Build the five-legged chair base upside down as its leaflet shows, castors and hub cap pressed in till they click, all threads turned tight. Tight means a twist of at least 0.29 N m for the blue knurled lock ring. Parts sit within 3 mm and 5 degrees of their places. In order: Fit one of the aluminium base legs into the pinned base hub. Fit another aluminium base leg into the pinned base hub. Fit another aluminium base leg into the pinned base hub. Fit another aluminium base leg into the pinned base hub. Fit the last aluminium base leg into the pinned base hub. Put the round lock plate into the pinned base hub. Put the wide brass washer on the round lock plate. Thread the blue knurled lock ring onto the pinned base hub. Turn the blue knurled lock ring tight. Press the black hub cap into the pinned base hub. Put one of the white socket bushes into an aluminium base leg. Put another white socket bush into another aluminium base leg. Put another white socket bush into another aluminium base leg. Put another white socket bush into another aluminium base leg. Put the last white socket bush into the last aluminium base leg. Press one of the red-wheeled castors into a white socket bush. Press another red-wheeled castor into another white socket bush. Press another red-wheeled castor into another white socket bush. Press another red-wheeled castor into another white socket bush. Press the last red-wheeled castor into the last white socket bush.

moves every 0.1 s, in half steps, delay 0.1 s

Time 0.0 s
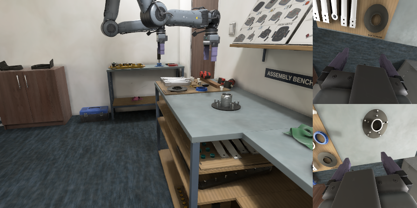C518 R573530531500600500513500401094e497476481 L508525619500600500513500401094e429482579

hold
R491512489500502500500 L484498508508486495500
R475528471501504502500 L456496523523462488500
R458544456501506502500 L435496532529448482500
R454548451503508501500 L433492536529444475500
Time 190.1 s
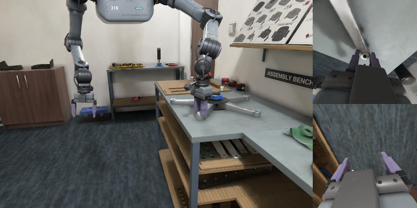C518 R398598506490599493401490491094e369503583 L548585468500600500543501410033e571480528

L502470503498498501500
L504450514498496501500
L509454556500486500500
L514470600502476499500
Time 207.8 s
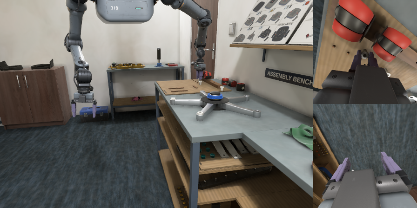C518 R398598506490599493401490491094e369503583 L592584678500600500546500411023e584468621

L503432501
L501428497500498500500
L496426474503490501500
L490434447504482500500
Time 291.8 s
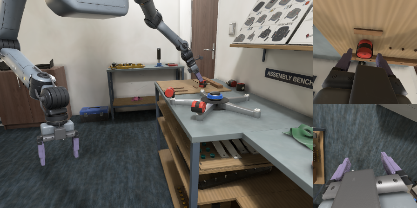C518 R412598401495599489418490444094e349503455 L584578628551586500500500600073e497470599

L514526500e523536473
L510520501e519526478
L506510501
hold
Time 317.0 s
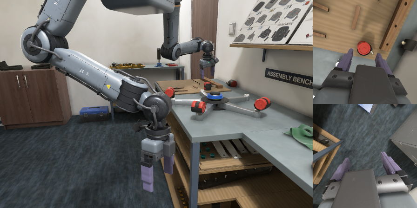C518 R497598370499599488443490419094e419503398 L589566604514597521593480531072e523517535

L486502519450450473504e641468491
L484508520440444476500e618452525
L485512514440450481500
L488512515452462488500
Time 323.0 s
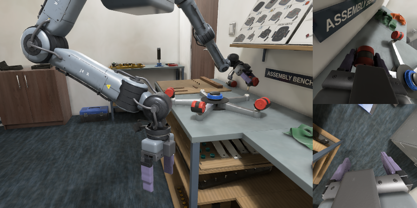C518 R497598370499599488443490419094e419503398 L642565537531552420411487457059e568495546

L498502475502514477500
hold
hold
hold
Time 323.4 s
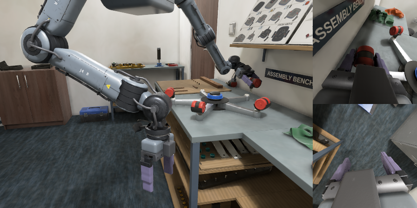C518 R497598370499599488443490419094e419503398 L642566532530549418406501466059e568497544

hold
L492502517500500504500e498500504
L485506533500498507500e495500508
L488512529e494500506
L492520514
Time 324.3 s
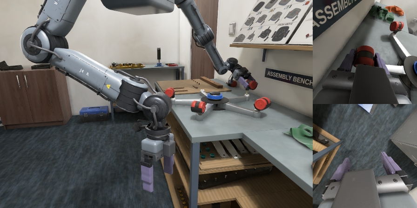C518 R497598370499599488443490419094e419503398 L639570538529550418406497465059e566497545

L502502503
L499500506e502504492
L497502502e504508483
L500502496e504506483
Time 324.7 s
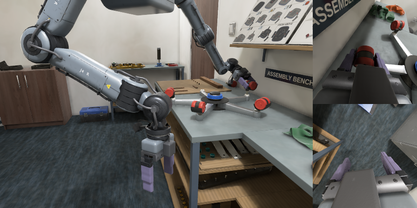C518 R497598370499599488443490419094e419503398 L639571538529550418406497465059e566497544

L501504497e502502492
L501508502
L501516502
L500522500
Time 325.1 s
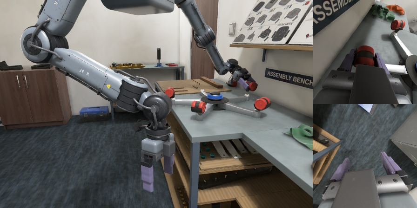C518 R497598370499599488443490419094e419503398 L639572538529550418406498465059e567498542

L497524499
L496522498
L494522494503500501500
L490528492e498512482
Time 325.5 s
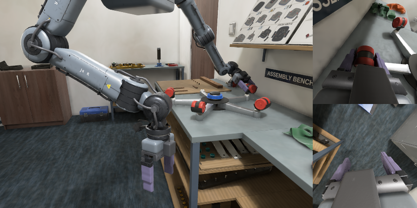C518 R497598371499599488443490419094e419503398 L639576538529550418406496465059e566497544

L490528492e498514482
hold
hold
hold
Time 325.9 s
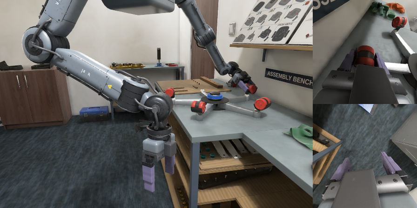C518 R498599371499599488443490419094e420503398 L639576538527550418406496466059e567498543

L494520494
L495512496502498496500
L499504498
L500498500500498496500
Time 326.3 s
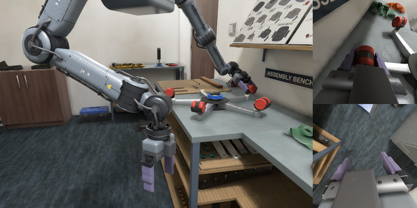C518 R497599370499599488443490419094e419503398 L639576538528550418406496466059e567498542

L501496502
hold
hold
L501498502501498497511
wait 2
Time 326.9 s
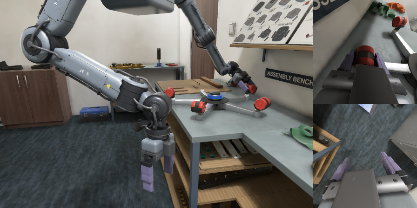C518 R497598370499599488443490419094e419503398 L639576538528550418406496466059e567498543

hold
hold
L500500500499498498500
L500496500
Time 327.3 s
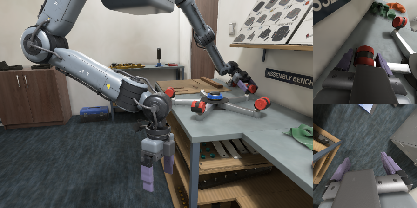C518 R497598370499599488443490419094e419503398 L639576538529550418406497465070e567498542

L498480511
L493460523
L490448530
L489444531
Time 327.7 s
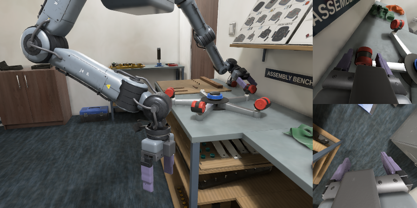C518 R497598370499599488443490419094e419503398 L638570541529550418406497465070e567498543

L491450527e496482535
L492458521
L494474513
hold
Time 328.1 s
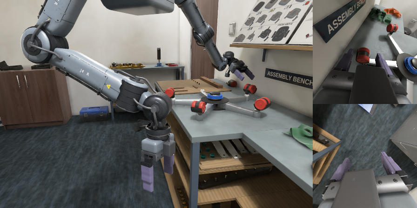C518 R497598371499599488443490419094e419503398 L636560547529550419407498465070e567495548

hold
hold
B499501500
B496508502
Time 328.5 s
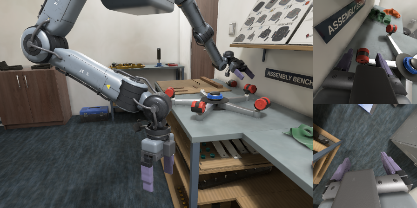C518 R497598370499599488443490419094e419503398 L636559547529550418406497465070e566494549

B489520506
B482533510
B477543512
B475547514
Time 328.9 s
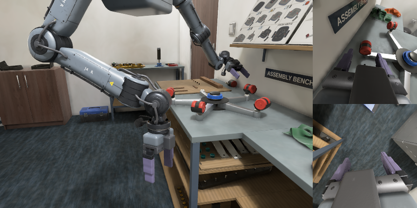C518 R498598382499599488444490417094e419503407 L633560562531550419407497463070e564494560

B477545513
B480538511
B486526508
B493513504
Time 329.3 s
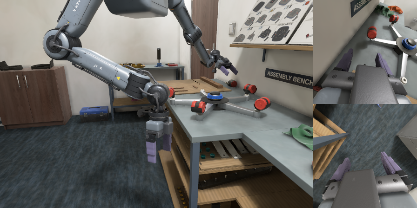C518 R499599405500599488448490415094e419503426 L627559589534550420409497459070e558494585

hold
hold
hold
hold
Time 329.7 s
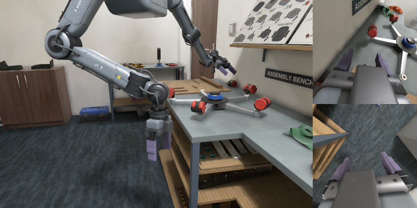C518 R499598405500599488448489415094e419503429 L627559590534549420409497459070e557494589

hold
hold
hold
hold
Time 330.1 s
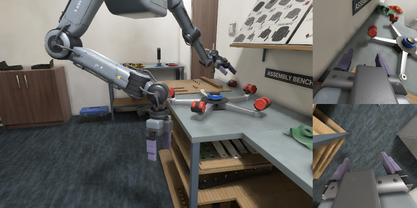C518 R499598406500599488448490415094e419503429 L626559591534550420409497459070e557494589

L507510522510484515500
L515520545519466530500
L520526561523450535500
L521530574526438538500
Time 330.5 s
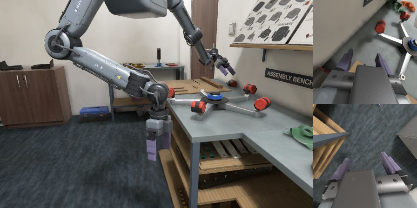C518 R499598406500599488448490415094e419503429 L628562598539562432419489443070e559495585

L524530582526428533500
L527528587526422526500
L525526588526420514500
L524524587523420507500
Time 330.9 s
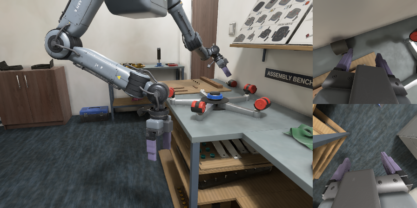C518 R499598406500599488448490415094e419503429 L634569616549582471465489407070e556505570

L517520572517432501500
L511514555514450496500
L506510532510472496500
hold
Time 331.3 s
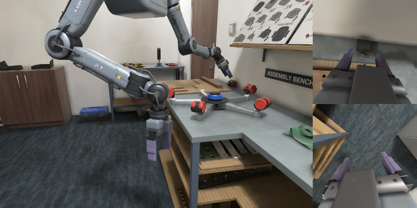C518 R499598406500599488448490415094e419503429 L638572630555584504508500400070e547512565

hold
L497500502500500500500
hold
L500504500
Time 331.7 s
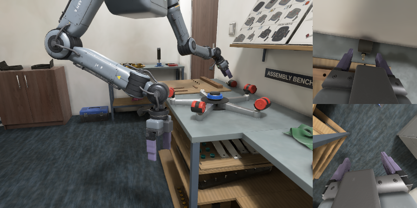C518 R499598406500599488448490415094e419503429 L638572631555583506510501401070e546512565

L513518501
L525536503498500501500
L531542504
L528542503
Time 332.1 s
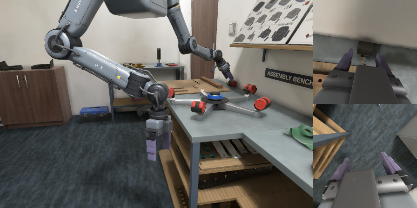C518 R498598406500599488448490415094e419503429 L641578631555584505510500401070e548510568

L524540501
L523538502
L518530503
L514520503
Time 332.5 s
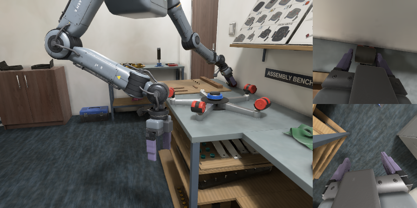C518 R498598406500599488448490415094e419503429 L647587631555584505510500401070e553505575

L507512500
hold
hold
L498500501500500500460
L498500501500500500460
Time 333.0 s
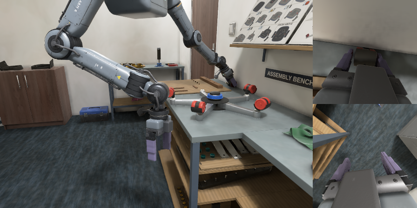C518 R498598406500599488448490415094e419503429 L648589632555584505510500401070e556501578

L500500500500500500460
L500500500
L500500500500500500460
L500500500500500500490
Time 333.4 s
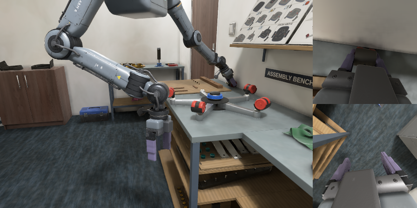C518 R499598406500599488448490415094e419503429 L648589632555584505510500401056e556501578

L500500500500500500490
L500500500500500500490
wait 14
L497470502497496502500
L487440506494488506500e482532457
L457424518485466514500e481534444
L426420526475440523500
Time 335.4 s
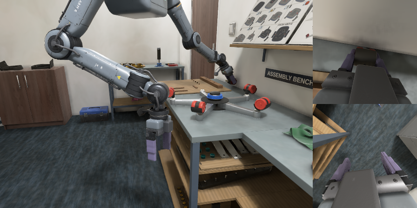C518 R498598406500599488448490415094e419503429 L647582632553585506514498401056e554505574

L411430521471422528500
L411448509472412530500
L416466494479406530500
L417478484486404530500
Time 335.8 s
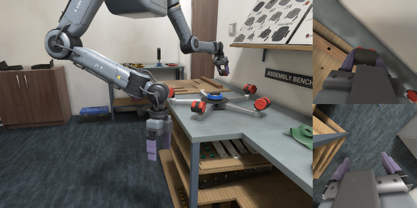C518 R498598406500599488448490415094e419503429 L629567636530595511566487426056e549510565

L418490476492402529500
L422496471500402526500
L425504465509404525500
L427510459513404525500
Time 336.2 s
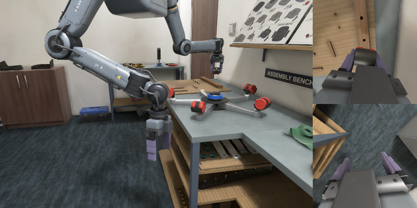C518 R498598406500599488448490415094e419503429 L611564631500599516600502491056e538512572

L431520451521404522500
L437530443528406522500
L446546430535412521500
L458554427538422519500
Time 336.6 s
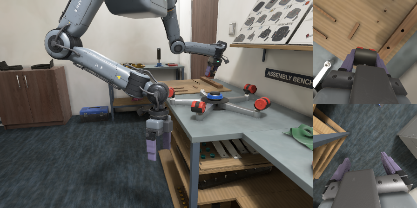C518 R498598406500599488448490415094e419503429 L596568620470593520579512560056e533508585

L472548437530442514500
L487534456521462508500e520506475
L494518480511482502500
L498506494
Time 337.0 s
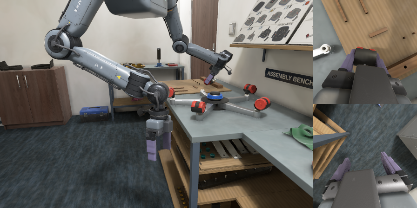C518 R499598406500599488448490415094e419503429 L590578606450584522543501590056e539508582

hold
L501500502500500500500
hold
L500502500
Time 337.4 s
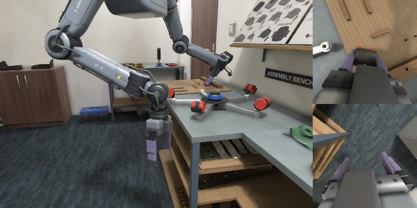C518 R498598406500599488448490415094e419503429 L590579605450584522541500591056e539508581

L500514500
L500528500
L500528500
L502522499
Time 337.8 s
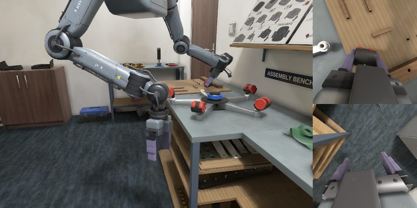C518 R498598406500599488448490415094e419503429 L590582605450584522541500591056e540509578

L500516500
L500512500
L500506500
hold
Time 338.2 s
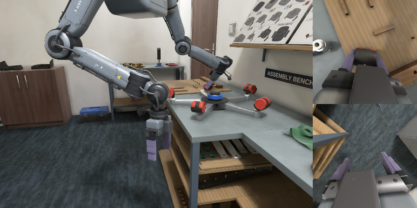C518 R498598406500599488448490415094e419503429 L590586605450584522541500591056e542510575

hold
L500500500500500500511
hold
hold
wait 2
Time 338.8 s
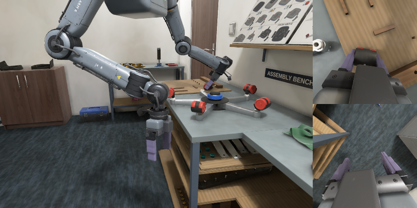C518 R499598406500599488448490415094e419503429 L590586605450584522541500591056e542510574

hold
L508488497
L521466492
L529452489
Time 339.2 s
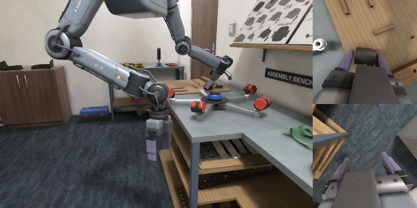C518 R498598406500599488448490415094e419503429 L591584604450584522541500591067e542510575

L530452488e502490522
L526456488e483502511
L499462510494500490500e445514514
L467468542487500473500e409520517
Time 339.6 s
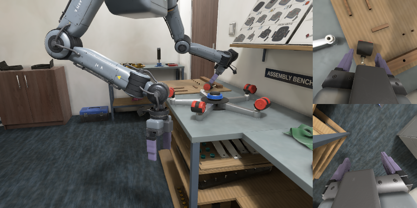C518 R499598406500599488448490415094e419503429 L597574602451584522541500591067e542508580

L439482567484498463500
L426496578483498461500
L433504566484500467500
L449504547489500476500
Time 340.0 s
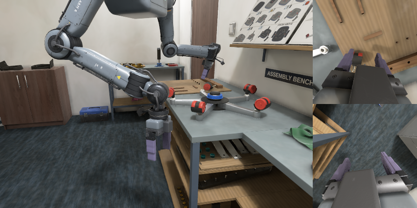C518 R498598406500599488448490415094e419503429 L584570617476596510540501591067e520514579

L472502527496500486500
L490502511
hold
hold
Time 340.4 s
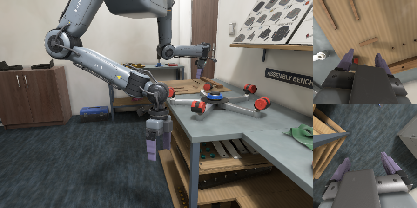C518 R498598406500599488448490415094e419503429 L578571622484599507541500591067e514517572

hold
hold
hold
L501500497
hold
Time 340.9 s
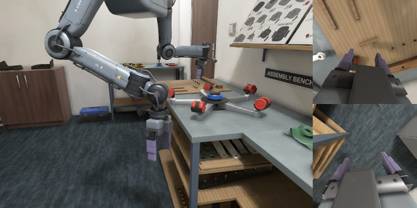C518 R499598406500599488448490415094e419503429 L579571622484598507541500591067e514517572

hold
hold
B497501500
B488503499
B477506497
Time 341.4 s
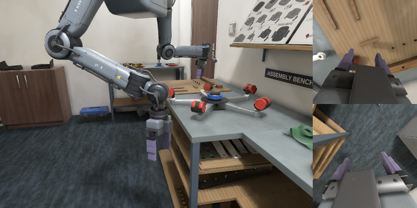C518 R498598406500599488448490415094e419503429 L578571622484598507541500591067e514517572

B466508496
B457511496
B450513495
B444514494
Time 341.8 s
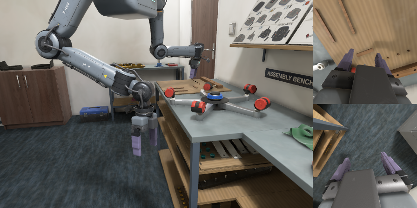C518 R483598416499599488447490416094e406503438 L566571630484598507542500591067e503517580

B440515494
B438516494
B438516494
L501500502 B441515494
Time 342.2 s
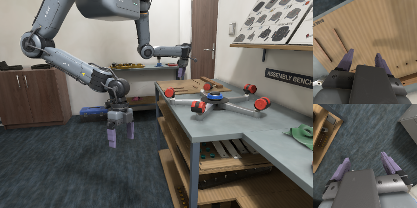C518 R458598432499599488445490417094e383503455 L545571644484598508543500590067e482517595

B445514494
B451513495
B458511496
B466508497
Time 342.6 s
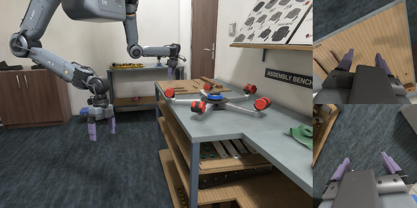C518 R436598446499599488444490418094e361503471 L527571657484598508545500589067e463517609

B476505498
B488503499
hold
hold
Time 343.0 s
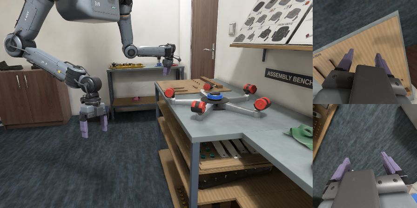C518 R428598452499599488443490418094e351503478 L520571662484598508545500589067e454517616

hold
hold
hold
L500500500
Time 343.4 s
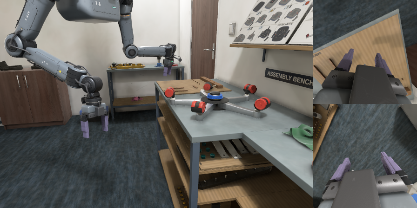C518 R429598451499599488443490418094e352503478 L521571662484598508545500589067e454517616

hold
hold
L529496498496500490500
L565492494492500479500
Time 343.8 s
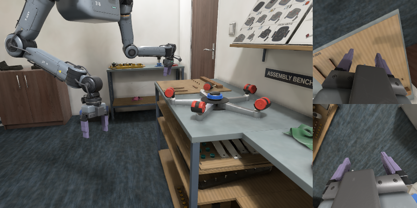C518 R429598451499599488443490418094e351503478 L521571662485599508545500589067e454517616

L601490483484498467500
L620488469480498458500
L624490449479498452500
L619492434477498448503
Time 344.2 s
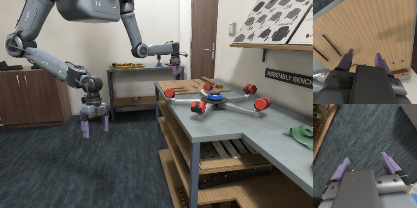C518 R429598451499599488443490418094e351503478 L544568657513599495544499590067e472517602

L612494419476498447500
L602498407477498448500
L588506397476498451500
L571516391477498453500
